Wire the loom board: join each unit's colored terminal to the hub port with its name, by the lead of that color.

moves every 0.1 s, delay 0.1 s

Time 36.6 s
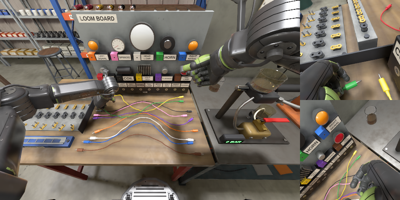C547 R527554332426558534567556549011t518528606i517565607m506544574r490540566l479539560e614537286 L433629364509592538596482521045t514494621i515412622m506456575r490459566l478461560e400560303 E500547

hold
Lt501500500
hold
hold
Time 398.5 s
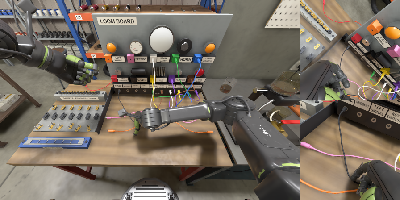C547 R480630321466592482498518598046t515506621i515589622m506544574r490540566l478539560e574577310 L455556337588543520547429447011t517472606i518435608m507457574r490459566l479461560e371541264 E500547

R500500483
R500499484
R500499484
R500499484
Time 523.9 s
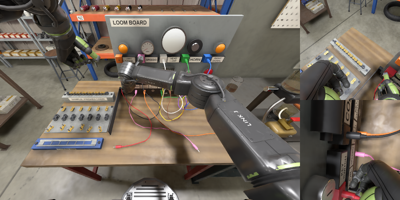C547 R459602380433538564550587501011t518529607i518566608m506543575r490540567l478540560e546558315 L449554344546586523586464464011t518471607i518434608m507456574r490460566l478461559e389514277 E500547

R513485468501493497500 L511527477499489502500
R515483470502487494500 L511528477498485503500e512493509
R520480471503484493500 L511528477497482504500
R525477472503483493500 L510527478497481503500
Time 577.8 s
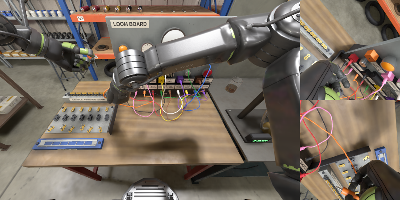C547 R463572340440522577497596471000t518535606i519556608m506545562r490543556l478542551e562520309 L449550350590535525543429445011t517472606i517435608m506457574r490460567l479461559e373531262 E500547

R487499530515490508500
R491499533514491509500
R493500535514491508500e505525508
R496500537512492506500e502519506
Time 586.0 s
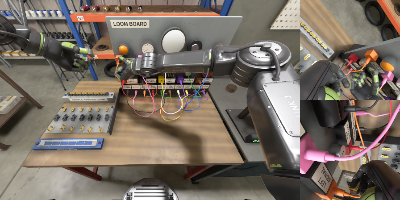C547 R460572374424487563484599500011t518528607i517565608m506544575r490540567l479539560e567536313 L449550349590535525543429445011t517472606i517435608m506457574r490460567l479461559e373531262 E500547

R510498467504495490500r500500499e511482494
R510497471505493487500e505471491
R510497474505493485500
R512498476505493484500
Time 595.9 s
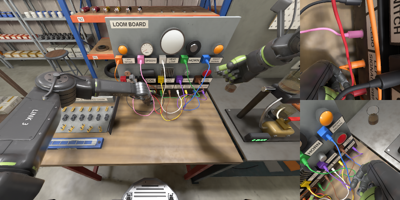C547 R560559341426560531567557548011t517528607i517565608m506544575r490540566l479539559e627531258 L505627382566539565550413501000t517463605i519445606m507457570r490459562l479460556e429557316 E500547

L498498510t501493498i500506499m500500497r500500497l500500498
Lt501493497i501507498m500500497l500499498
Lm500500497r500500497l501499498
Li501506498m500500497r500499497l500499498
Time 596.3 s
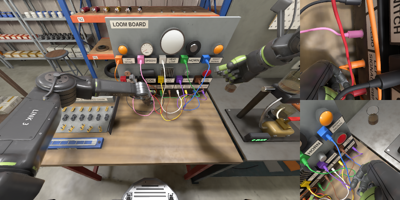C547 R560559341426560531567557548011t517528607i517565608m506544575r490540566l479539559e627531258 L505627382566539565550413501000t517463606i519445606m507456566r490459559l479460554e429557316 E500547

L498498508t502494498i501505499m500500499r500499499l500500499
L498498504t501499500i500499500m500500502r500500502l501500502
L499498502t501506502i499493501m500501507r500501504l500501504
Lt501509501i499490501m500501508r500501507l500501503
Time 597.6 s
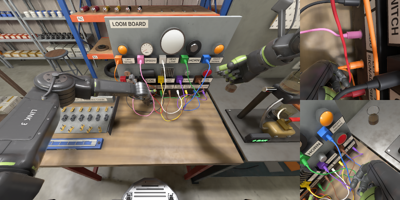C547 R560559340426560530567557548011t517528607i517565608m506544575r490540566l479539559e627531256 L504627381566538565550414500011t518471607i517434608m506457575r491460566l479461559e428556315 E500547

Li500502500
L500499498i500502499
hold
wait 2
L496498493
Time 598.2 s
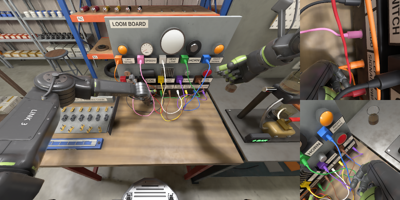C547 R560559340426560530567557548011t517528607i517565608m506544575r490540566l479539559e627531256 L505627381566538565550414500010t518471607i517435608m506457574r491460566l479461559e428556315 E500547

L492497485
L488494477
L485492470501501500500
L481488464503506500500
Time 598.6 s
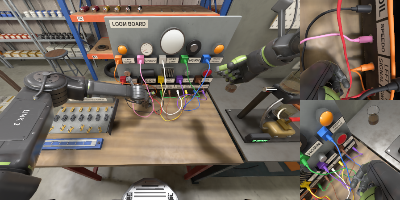C547 R560559340426560530566557548011t517528607i517565608m506544575r490540566l479539559e627531256 L500625372566538565550414500010t518471607i517435608m506457574r491460566l479461559e420554313 E500547

L478485460505511501500e464488486
L476480460507513502500e462484482
Re500499501 L475476461507514502500e459484478
L473471465507514502500e458482473
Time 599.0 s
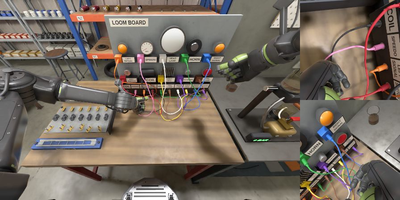C547 R560558340426560530566557548011t517528607i517565608m506544575r490540566l479539559e627531256 L491616354576535555551415483010t518471607i517435608m506457574r491460566l479461559e403548305 E500547

L472466471507514501500e458478468
L469466479506513501500e461476464
L469459489506513501500e464473460
L468458493505512501500e466482456
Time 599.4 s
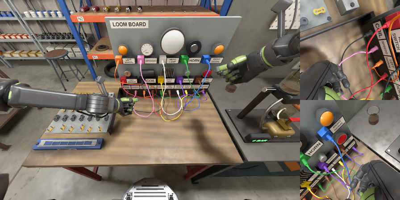C547 R560560340426560530566557548011t517528607i517565608m506544575r490540566l479539559e628531256 L477600345586531541546419464010t518471607i517435608m506457574r491460566l479461559e386538290 E500547

L468458493505510501500e468493454
L469456491505509501500e471499454
L470457489504509502500
L471459485504509502500
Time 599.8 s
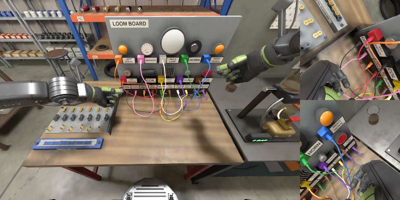C547 R560559340426560530566557548011t517528607i517565608m506544575r490540566l479539559e628531257 L466583341590530532543422455010t518471607i517435608m506457574r491460566l479461559e374536270 E500547

L473461481504508501500
L476463478503507501500
L478466478503506501500
L481471482502505500500
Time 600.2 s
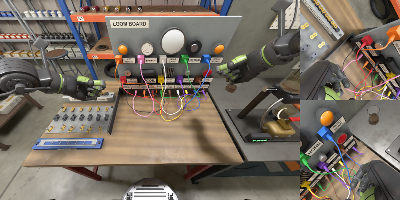C547 R560559341426560530567557548011t517528607i517565608m506544575r490540566l479539559e628531257 L455567333592530525539425447010t518471607i517435608m506457574r491460566l479461559e367542253 E500547

L484475487501503500500
L488480492
L491485495500501501500
L495492497
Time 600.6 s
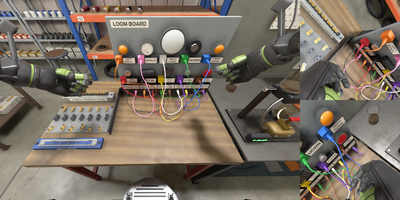C547 R560559341426560530567557548011t517528607i517565608m506544575r490540566l479539559e628531257 L449559329593530522537425445010t518471607i517435608m506457574r491460566l479461559e366545248 E500547

hold
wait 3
L501499500
hold
hold
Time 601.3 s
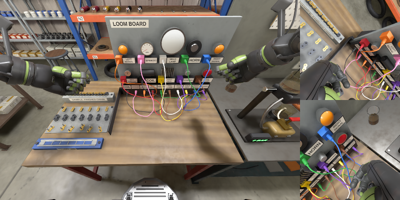C547 R560559341426560530567557548011t517528607i517565608m506544575r490540566l479539559e628531257 L449558329593530522537425445010t518471607i517435608m506457574r491460566l479461559e366545248 E500547

hold
hold
hold
hold
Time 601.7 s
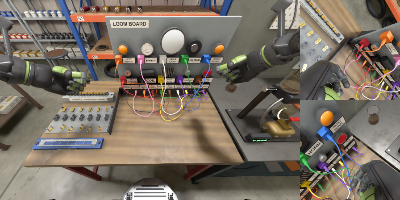C547 R560559341426560530567557548011t517528607i517565608m506544575r490540566l479539559e628531257 L449558329593530522537425445010t518471607i517435608m506457574r491460566l479461559e366545248 E500547

hold
hold
hold
hold
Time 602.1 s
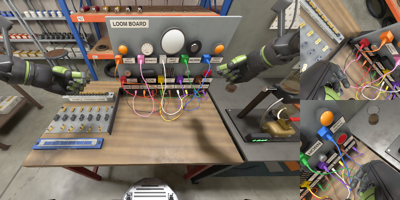C547 R560559341426560530567557548011t517528607i517565608m506544575r490540566l479539559e628531257 L449558329593530522537425445010t518471607i517435608m506457574r491460566l479461559e366545248 E500547

done
